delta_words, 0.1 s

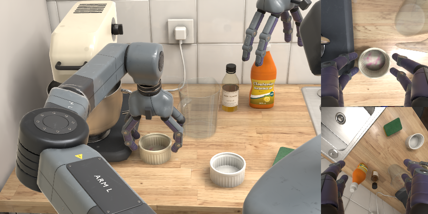R 280 517 1160, 0 100 0, -77 0 -64, 151, tips 22 -87 176, 22 87 176, -22 87 176, -22 -87 176. L -48 722 1044, 2 98 17, 99 0 -13, 90, tips 22 55 176, 22 -54 176, -22 -54 176, -22 54 176. Camera 774, -2 51 86, 100 5 0

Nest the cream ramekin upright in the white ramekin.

R right 0 L down 14 tipaway 0 open 3t500501500i500498500m500498500r500502500
